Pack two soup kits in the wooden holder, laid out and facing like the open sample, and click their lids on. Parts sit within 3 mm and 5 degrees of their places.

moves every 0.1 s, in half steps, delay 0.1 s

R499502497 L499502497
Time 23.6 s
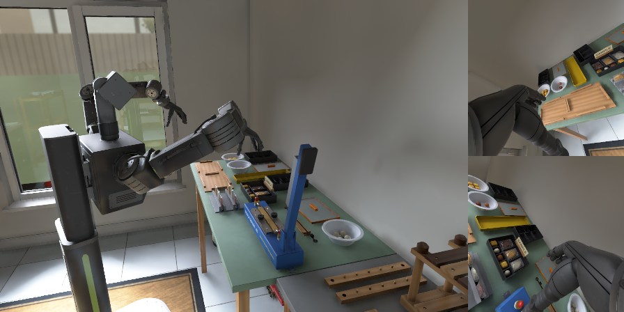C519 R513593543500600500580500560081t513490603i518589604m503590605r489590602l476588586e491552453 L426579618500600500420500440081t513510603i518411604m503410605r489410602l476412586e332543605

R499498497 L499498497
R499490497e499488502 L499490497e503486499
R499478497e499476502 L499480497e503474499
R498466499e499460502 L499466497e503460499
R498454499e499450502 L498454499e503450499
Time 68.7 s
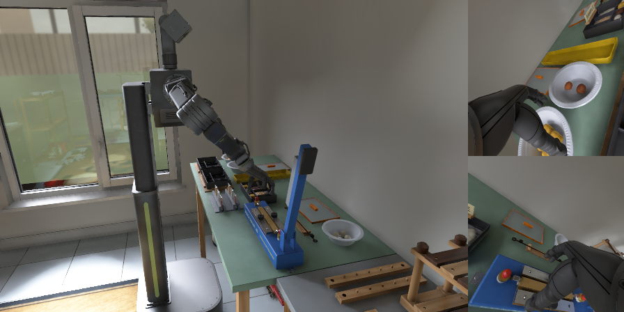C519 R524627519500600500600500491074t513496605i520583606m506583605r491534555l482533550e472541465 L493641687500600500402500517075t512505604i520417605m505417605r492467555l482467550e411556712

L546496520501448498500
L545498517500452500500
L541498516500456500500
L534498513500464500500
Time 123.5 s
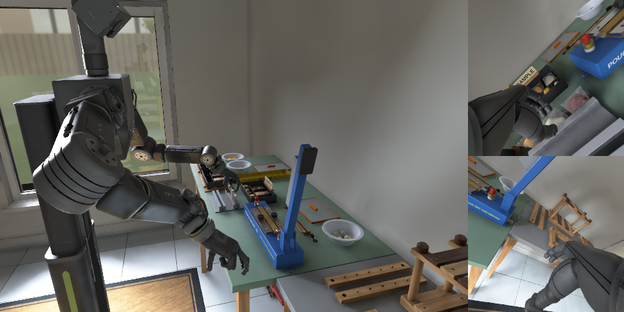C519 R493627406500600500600500490074t513496605i520583606m506583605r491534555l482533550e442541353 L495648566500600501403500475020t513477604i520444605m505444605r492466555l482467550e397597568

hold
Li500504500m500504500
Lt500497500i500504500m500504500
Lt500497500i500504500m500504500
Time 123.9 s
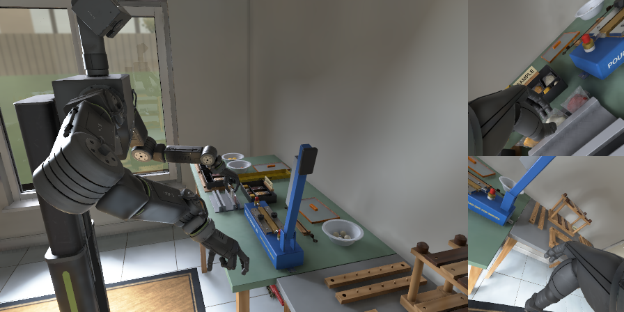C519 R493627406500600500600500490074t513496605i520583606m506583605r491534555l482533550e442541353 L495648566500600501403500475012t513473604i520448605m505448605r492466555l482467550e397597568

Li500504500m500504500
Lt500497500
Ll500500499
Lt500496499i500502499m500502499r500500498l500500498
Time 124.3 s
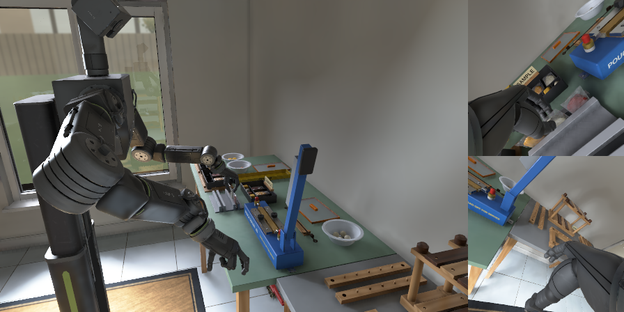C519 R493627406500600500600500490074t513496605i520583606m506583605r491534555l482533550e442541353 L495648566500600501403500475006t513471604i520452605m505452605r492466555l482467550e397597568

hold
Lr500500497l501500498
Ll501500498
hold
Lr500499499l500499499
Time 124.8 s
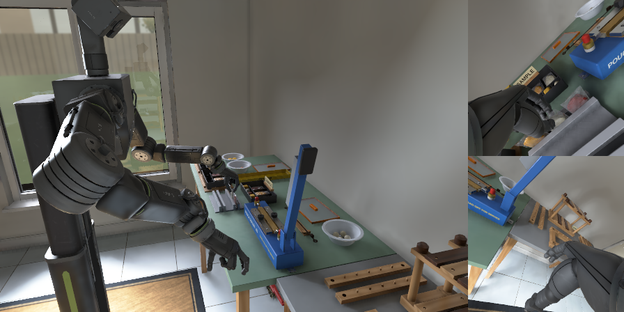C519 R493627406500600500600500490074t513496605i520583606m506583605r491534555l482533550e442541353 L495648566500600501403500475002t513468603i520454604m505453604r492466552l482467547e397597568

L497498501r500499499
L497486501
L497470501
L500444500
L499422502
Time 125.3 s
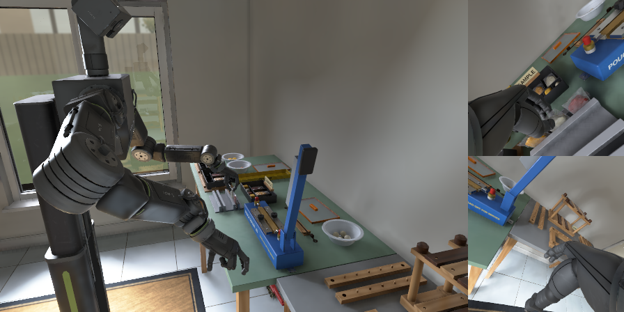C519 R493627406500600500600500490074t513496605i520583606m506583605r491534555l482533550e442541353 L495646566500600501403500475002t513468603i520454604m505454604r492466551l482466547e397597568

L504400506499502502500
L510388514499504508500
L528394530499510516500e563452551
L544414544497518527500e590430559
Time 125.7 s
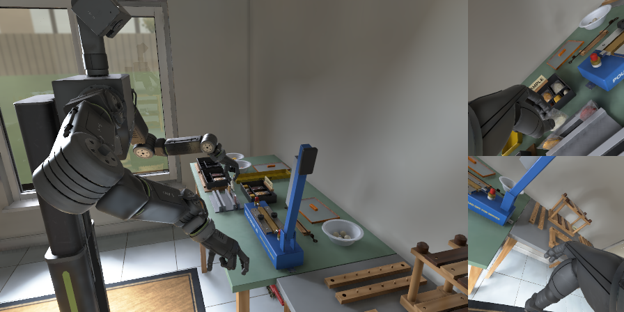C519 R493627406500600500600500490074t513496605i520583606m506583605r491534555l482533550e442541353 L495632566499600501403499476001t513468603i520454604m505454604r492466551l482466547e399594572

L558446559495524534500e607416559
L563474565494526536500e613410546
L559498564495522534500e605420527
L549514554495518528500e592434509
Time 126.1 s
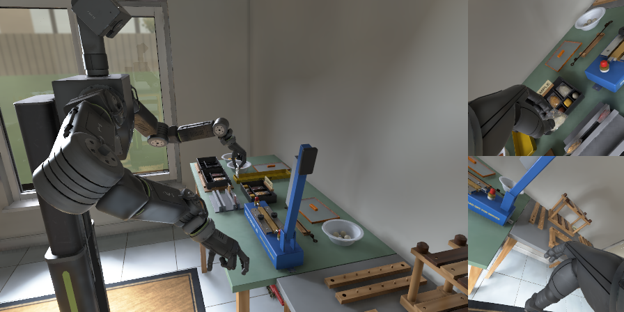C519 R493628406500600500600500490074t513496605i520583606m506583605r491534555l482533550e442541353 L503621574483598500402483487001t513468603i520454604m505454604r492466551l482466547e414583581

L534526539498512518500e565454501
L518530523499508510500e539474496
L504526512
L501516504
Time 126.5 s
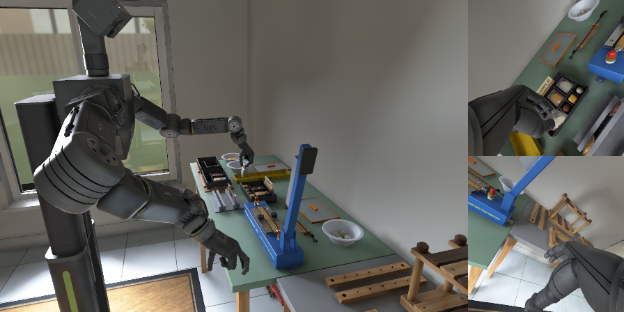C519 R493627406500600500600500490074t513496605i520583606m506583605r491534555l482533550e442541353 L510624581470595500405470496001t513468603i520454604m505454604r492466551l482466547e426574582

hold
hold
hold
B500501501
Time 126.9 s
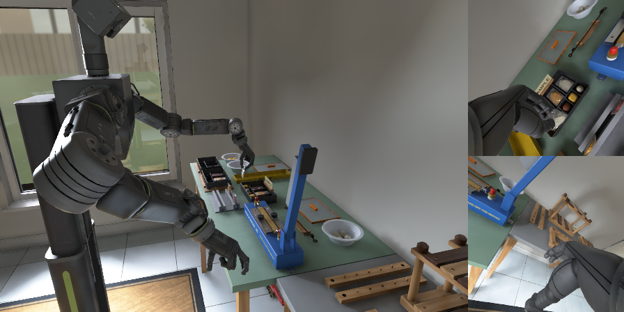C519 R493627406500600500600500490074t513496605i520583606m506583605r491534555l482533550e442541353 L510626582469595500405469497001t513468603i520454604m505454604r492466551l482466547e427574581

B501507506
B502520515
B504535527
B505548537
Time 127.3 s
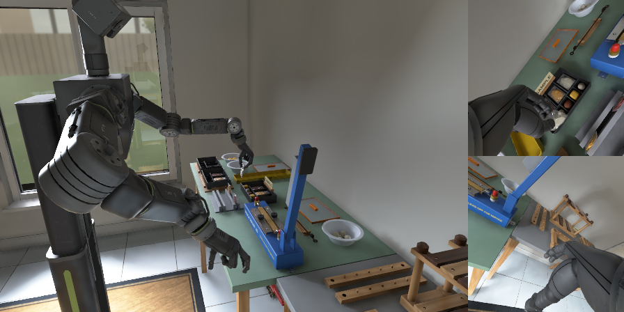C519 R494628410500600500600500492074t513496605i520583606m506583605r491534555l482533550e444541357 L508625586469595500405469495001t513468603i520454604m505454604r492466551l482466547e424574585

B505558545
B506563548
B506562548
B505558546
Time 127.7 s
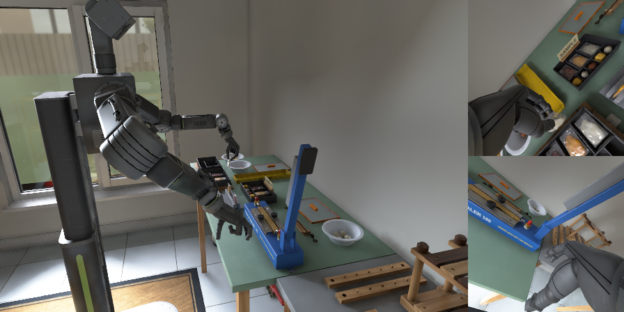C519 R497628447500600500600500504074t513496605i520583606m506583605r491534555l482533550e453541386 L490626623469595496406469484001t513468603i520454604m505454604r492466551l482466547e407574611

B504551540
B504541532
B503527522
B501512511
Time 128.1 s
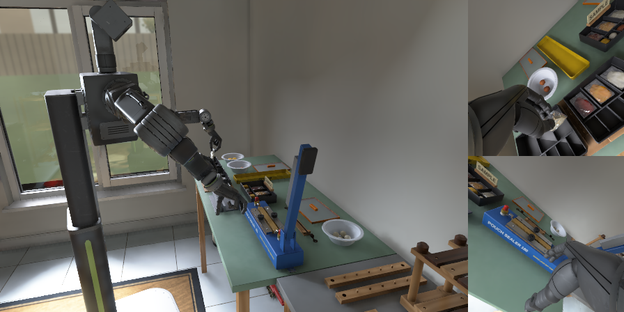C519 R494627481500600499599500516074t513496605i520583606m506583605r491534555l482533550e459541416 L466626656471595492409469473001t513468603i520454604m505454604r492466551l482466547e386574633

hold
hold
hold
hold
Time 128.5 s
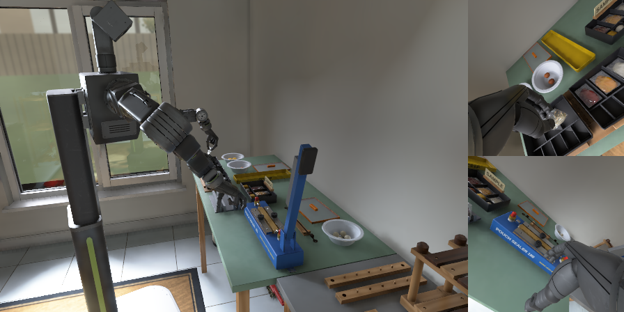C519 R495628485500600500598500518074t513496605i520583606m506583605r491534555l482533550e460541420 L463625658470595492409469471001t513468603i520454604m505454604r492466551l482466547e383574636

hold
hold
hold
hold
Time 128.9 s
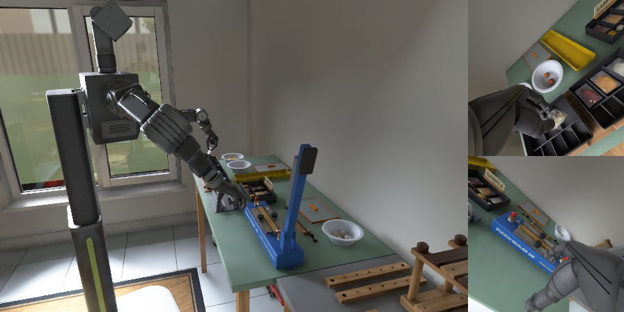C519 R494627486500600500598500518074t513496605i520583606m506583605r491534555l482533550e460541420 L463626659470595492409469471001t513468603i520454604m505454604r492466551l482466547e383574636

L499510497
L497524501
L497540503
L497548503
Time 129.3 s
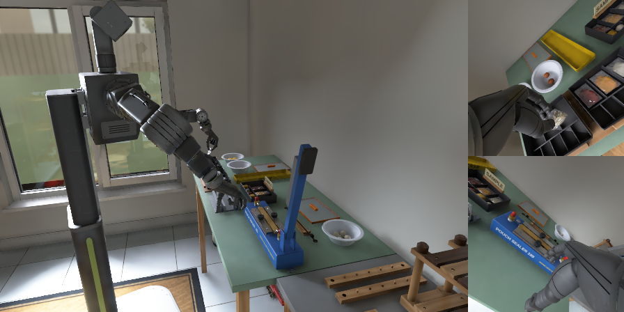C519 R495628485500600500598500518074t513496605i520583606m506583605r491534555l482533550e460541420 L463627659470595492409469471001t513468603i520454604m505454604r492466551l482466547e383575636

L497546503500502500500
L497538501
L498524499
L498514499
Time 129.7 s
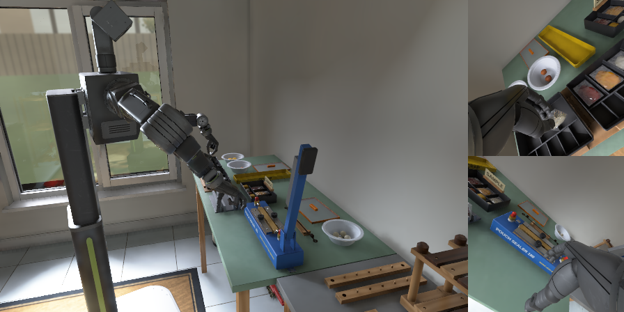C519 R495627485500600500598500518074t513496605i520583606m506583605r491534555l482533550e460541420 L463634660470595492409469472001t513468603i520454604m505454604r492466551l482466547e384577634

hold
hold
hold
hold
hold
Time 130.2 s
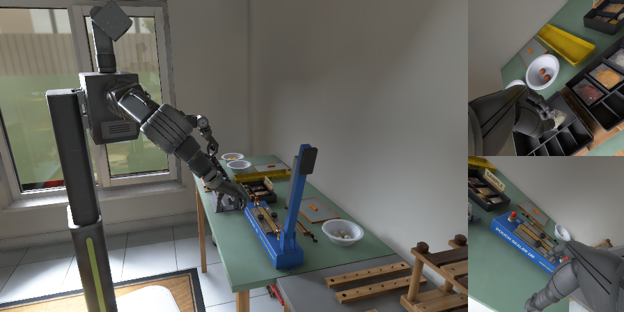C519 R495627485500600500598500518074t513496605i520583606m506583605r491534555l482533550e460541420 L463635660470595492409469472001t513468603i520454604m505454604r492466551l482466547e385577634

hold
L500504500496498499500
L504508501492496497500
L506518500487494496500
L508530501485492495500
L506548500487494496500
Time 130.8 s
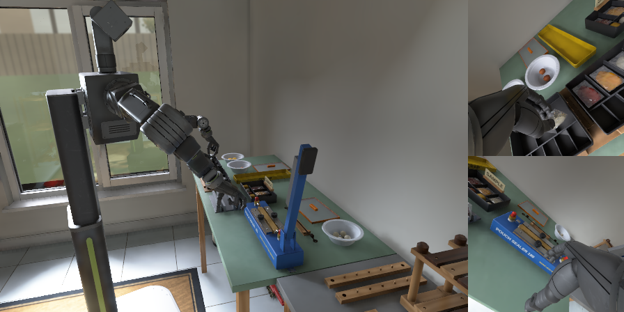C519 R495627485500600500598500518074t513496605i520583606m506583605r491534555l482533550e460541420 L464637660472595487409469471001t513468603i520454604m505454604r492466551l482466547e386577633

L502558501492496497500
L500556500
L497546501
L500528500501500496500
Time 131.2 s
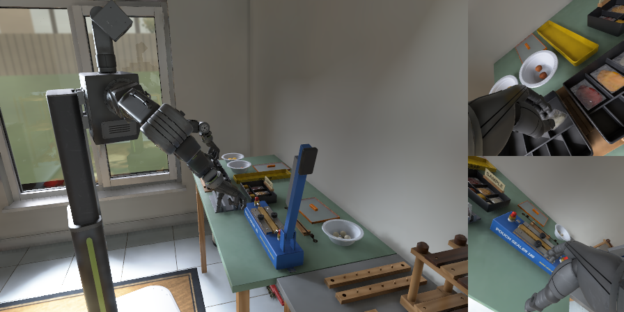C519 R495627485500600500598500518074t513496605i520583606m506583605r491534555l482533550e460541420 L465645659473595482410469471001t513468603i520454604m505454604r492466551l482466547e390579630

L499516502503500492500
L502506501
hold
hold
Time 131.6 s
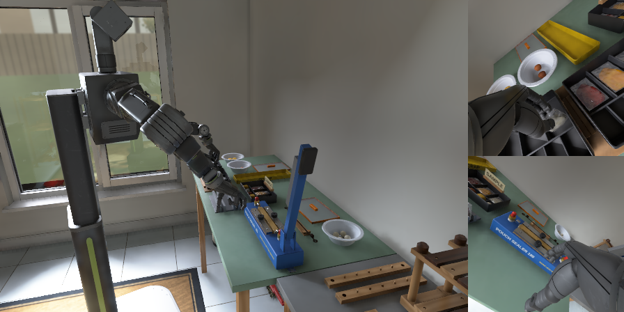C519 R495627485500600500598500518074t513496605i520583606m506583605r491534555l482533550e460541420 L465648660476595483409472470001t513468603i520454604m505454604r492466551l482466547e391580629

hold
L502506501501500490500
L504508501504500482500t500504501i500496501m500496501r500500501l500500501
L507512504506500475500t500509501i500491501m500491501r500500502l500501502
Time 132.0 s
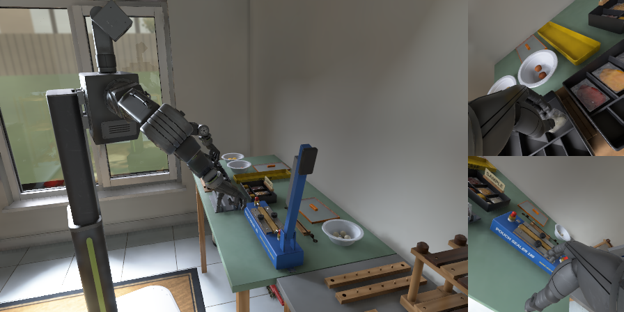C519 R495628485500600500598500518074t513496605i520583606m506583605r491534555l482533550e460541420 L466648660478596483408474470001t513467603i520454604m505454604r492466551l482466547e390580629

L507512504508500471500t500510501i500490501m500490501r500500503l500501503
L508512503508500471500r500500502
L506512502506500475500r500500502
L506508502504500480500
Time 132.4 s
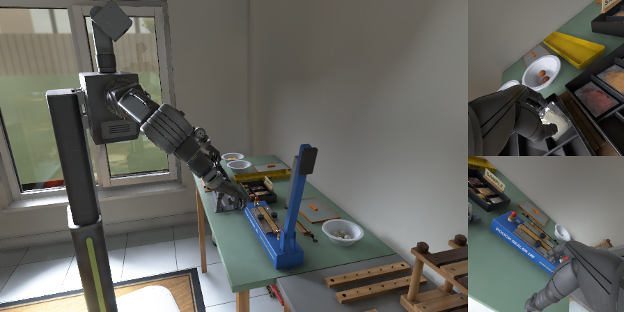C519 R494627485500600500598500518074t513496605i520583606m506583605r491534555l482533550e460541420 L468649660493599487405489470020t513477604i520444606m505444605r492466554l482467549e385583628

hold
L502504501503500492500
L500502500
L500498500501500498500
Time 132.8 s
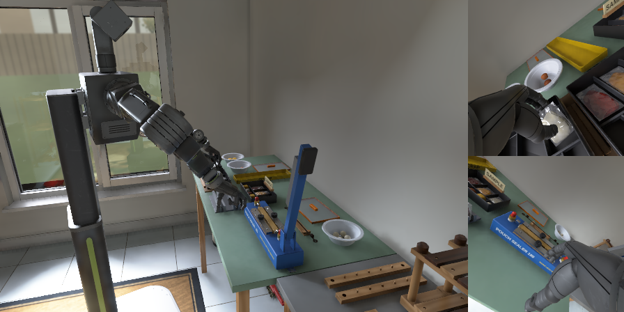C519 R495627485500600500598500518074t513496605i520583606m506583605r491534555l482533550e460541420 L469650661500599489405496470022t513478604i520443606m505443605r492466555l482467550e383585627

L502496501
L504492501
L504490501
L502478501
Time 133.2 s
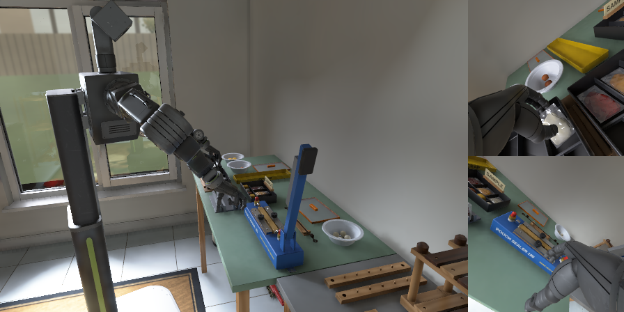C519 R495627485500600500598500518074t513496605i520583606m506583605r491534555l482533550e460541420 L469649661500599489405497470022t513478604i520443606m505443605r492466555l482467550e383585628

L496464501502500501500
L482458503509504499500
L470460503517508499500
L465470503520508498500
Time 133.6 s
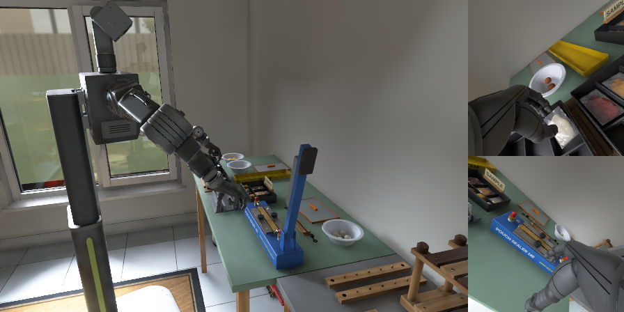C519 R495628485500600500598500518074t513496605i520583606m506583605r491534555l482533550e460541420 L468644661500600491405497470022t513478604i520443606m505443605r492466555l482467550e381584629

L468482502515508499500
L478490501509506499500
hold
hold
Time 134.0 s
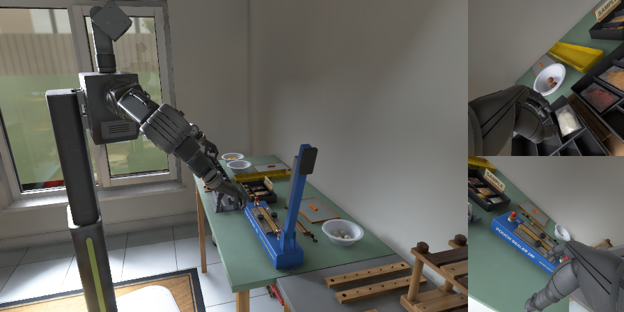C519 R494627485500600500598500518074t513496605i520583606m506583605r491534555l482533550e460541420 L464641662500600500403500474022t513478604i520443606m505443605r492466555l482467550e373583631

hold
hold
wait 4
L503512497500502500500
L509526497501504498500
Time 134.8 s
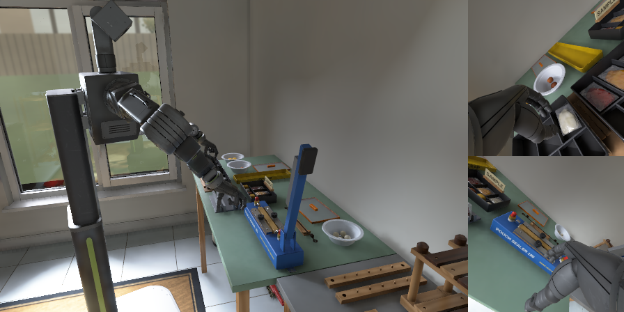C519 R495627485500600500598500518074t513496605i520583606m506583605r491534555l482533550e460541420 L464640662500600500403500475022t513478604i520443606m505443605r492466555l482467550e372583632

L517544493501508496500
L522556492501510496500
L522564492503508497500
L515564494503506497500
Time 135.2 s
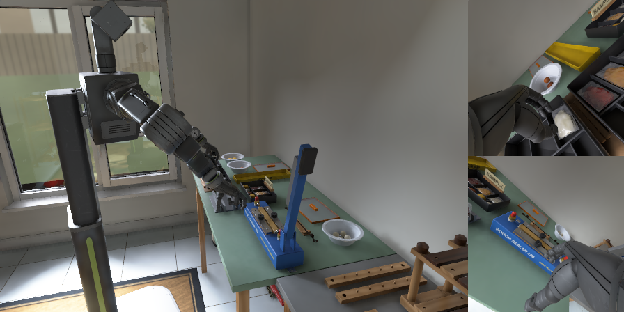C519 R494627485500600500598500518074t513496605i520583606m506583605r491534555l482533550e460541420 L466646661502600500402502478022t513478604i520443606m505443605r492466555l482467550e376585630

L508554496
L500540500
L500524500
hold
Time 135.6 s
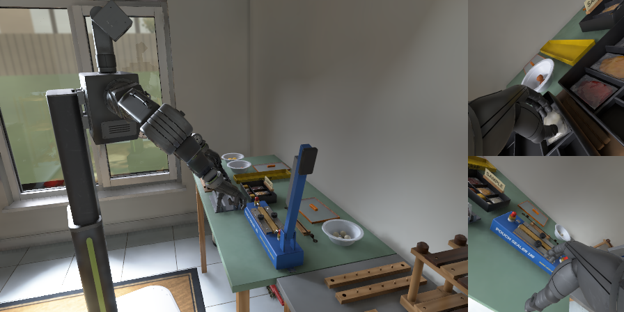C519 R495627485500600500598500518074t513496605i520583606m506583605r491534555l482533550e460541420 L468655660503600501402503481021t513478604i520443606m505444605r492466555l482467550e381586626

L497510501500496500500
L497506501497492501500
L496506501497486501500m500497501
L493506502499484502500t499501501
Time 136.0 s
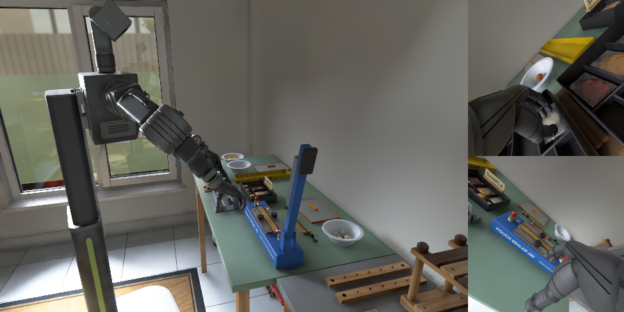C519 R494627485500600500598500518074t513496605i520583606m506583605r491534555l482533550e460541420 L468656660504600501402504479020t513477604i520443606m505445605r492466555l482467550e382587626

L491506501499484502500m500496501
L491504501500486500500t499502500
L493502502500488500500t500502500m500497500
hold
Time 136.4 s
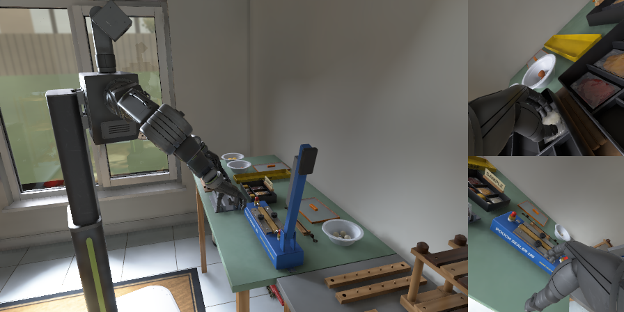C519 R495627485500600500598500518074t513496605i520583606m506583605r491534555l482533550e460541420 L467656660503600501404503471022t512477605i520443606m505443606r492466555l482467550e380588625

L497494501
L497484501
L498466499e483486520
L496450501499502502500t500499500m500501500e477482526
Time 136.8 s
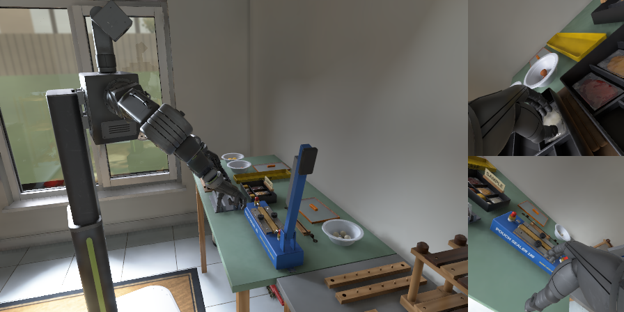C519 R495627485500600500598500518074t513496605i520583606m506583605r491534555l482533550e460541420 L467655660503600502405503468024t512479605i520443606m505441605r492466555l482467550e379588625

L491438503499506502500m500502500e473476531
L484434505499510504500
L482444504498510506500
L482458504498510506500
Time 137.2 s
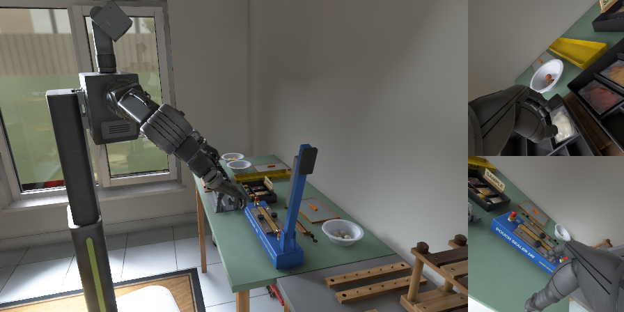C519 R495627485500600500598500518074t513496605i520583606m506583605r491534555l482533550e460541420 L466646661502600501405502470022t512478605i520443606m505443605r492466555l482467550e375585629

L486476504
hold
L497496501498502499500
L498500499
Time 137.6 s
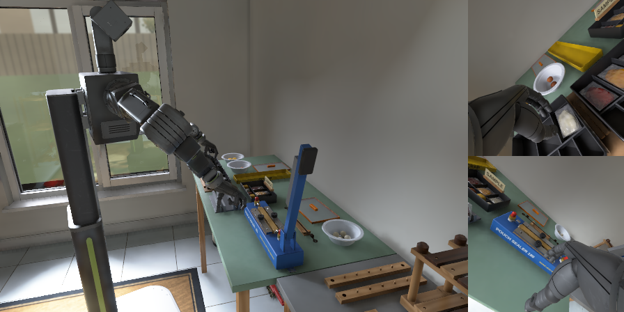C519 R495627485500600500598500518074t513496605i520583606m506583605r491534555l482533550e460541420 L463641661500600501403500474022t512478605i520443606m505443605r492466555l482467550e372583632

hold
hold
hold
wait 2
L503512499
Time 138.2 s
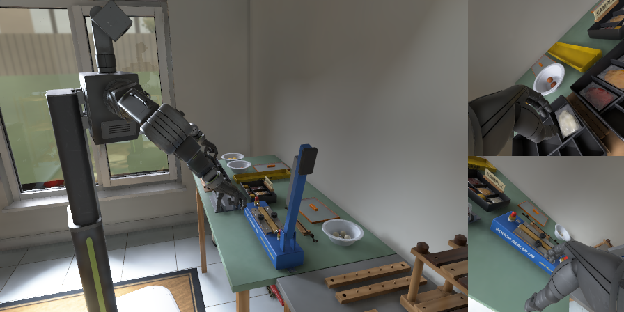C519 R495627485500600500598500518074t513496605i520583606m506583605r491534555l482533550e460541420 L463640661500600500403500475022t512478605i520443606m505443605r492466555l482467550e372583632

L509526499501500498500
L516544495501500496500
L519558494502500494500
L517564493
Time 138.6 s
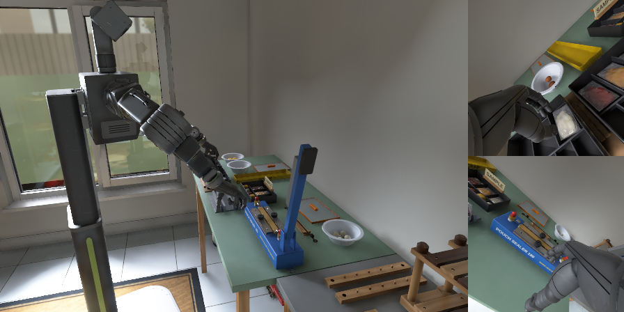C519 R494627485500600500598500518074t513496605i520583606m506583605r491534555l482533550e460541420 L465645661501600500403501475022t512478605i520443606m505443605r492466555l482467550e374584631

L511564497
L505552497
L501540498
L498524499
